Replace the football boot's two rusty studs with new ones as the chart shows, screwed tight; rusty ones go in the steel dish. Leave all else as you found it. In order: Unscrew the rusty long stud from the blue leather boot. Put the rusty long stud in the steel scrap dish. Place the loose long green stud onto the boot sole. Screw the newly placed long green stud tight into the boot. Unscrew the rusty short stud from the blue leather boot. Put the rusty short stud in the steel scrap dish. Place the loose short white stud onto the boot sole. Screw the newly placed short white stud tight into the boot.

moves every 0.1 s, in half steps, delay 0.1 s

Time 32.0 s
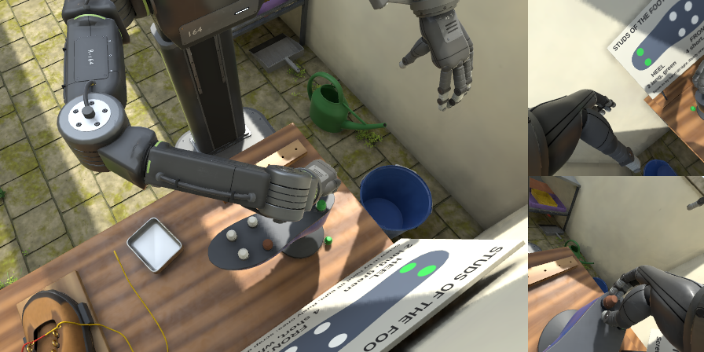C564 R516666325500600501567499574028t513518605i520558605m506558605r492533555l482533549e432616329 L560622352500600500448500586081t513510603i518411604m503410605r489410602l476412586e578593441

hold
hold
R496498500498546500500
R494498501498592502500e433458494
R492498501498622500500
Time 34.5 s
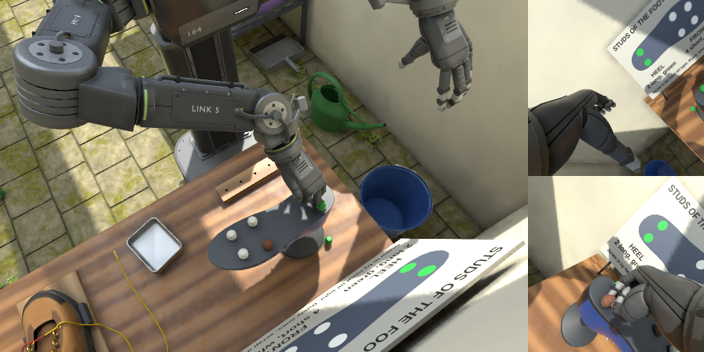C564 R514666325500600500568500426000t509539600i519552605m504544600r492534554l482533548e428592333 L560622352500600500448500586081t513510603i518411604m503410605r489410602l476412586e578593441

R501500510500456500500t510532471i494476486m498483490r500500498l500500498
R499500510500452500500t511534469i494474486m499479489r500500498l500500498
R501500510500450500500t510533470r500500498
R499498510500450500500t506520482m499488494r500500498l500500498
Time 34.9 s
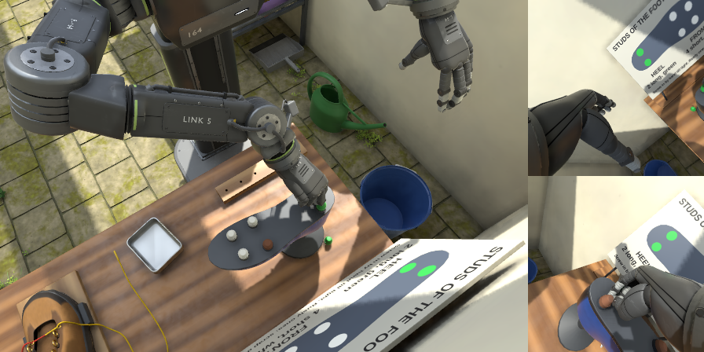C564 R515666324500600500582500443000t514553593i520549604m504539598r492534551l482533546e425594332 L560622352500600500448500586081t513510603i518411604m503410605r489410602l476412586e578593441

R497498510502450500500t499474515i500499501m500515510r500500504l500500503
R495498509502454500500t499469516i500503502m501521512
R492498505500468498500t499464514i500509501m501524510l500500504
Rt498466511i499510500m501525508
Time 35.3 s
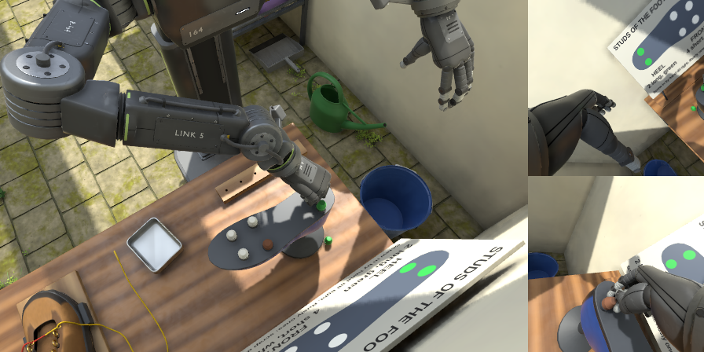C564 R515666325500600500595500468000t515555594i521551606m504534598r492534553l482533547e422595331 L560622352500600500448500586081t513510603i518411604m503410605r489410602l476412586e578593441

Rt498463510i499507499m501524505r499500502l500500502
Rt498460510i499502500m501509502
Rt499456509m500501500
Rt500453508i500499500m500497500
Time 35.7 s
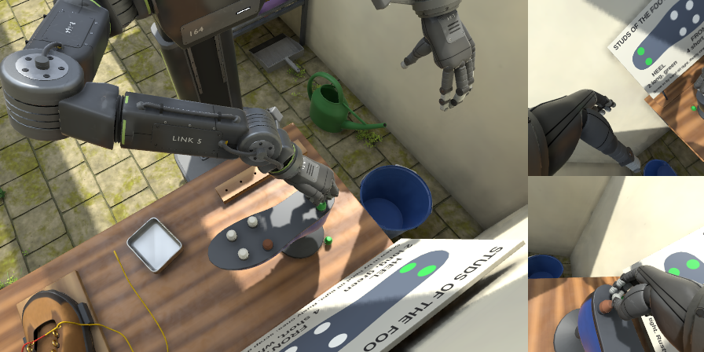C564 R517665325501600500597499475001t514546596i520559605m505560605r492534555l482533549e422596331 L561622352500600500448500586081t513510603i518411604m503410605r489410602l476412586e578593441

Rt500448507
Rt501448507
Rt501449506m500499500
Rt502449505
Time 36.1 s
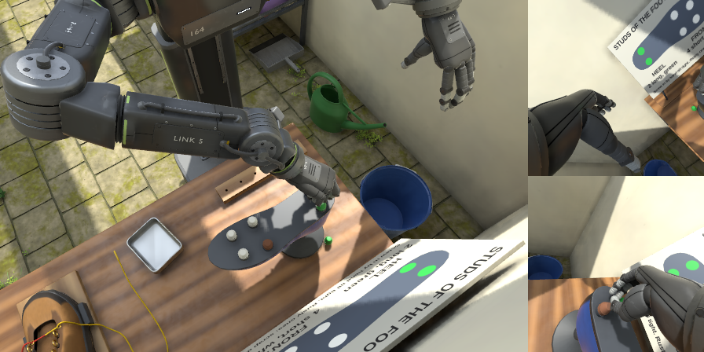C564 R518664324501600500597499475004t514542598i520558605m505559606r491534556l482533550e422596331 L561622352499600500448500586081t513510603i518411604m503410605r489410602l476412586e578593441

Rt503449505
Rt503448504
Rt504447504
hold
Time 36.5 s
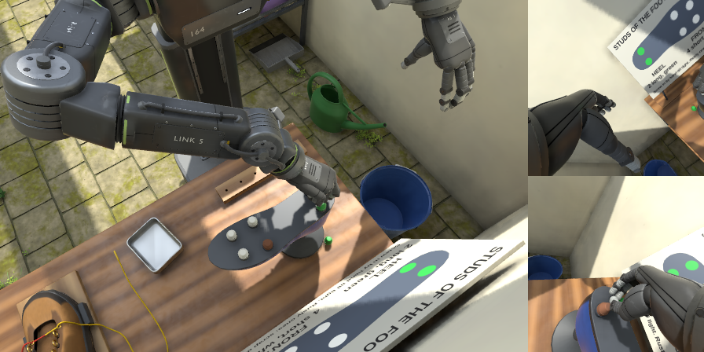C564 R518664324501600500597499475004t514542599i520558605m505558606r491534556l482533550e422596331 L561622352500600500448500586081t513510603i518411604m503410605r489410602l476412586e578593441

Rt505446504
hold
R477510508t504446503
R479504508
R479488508
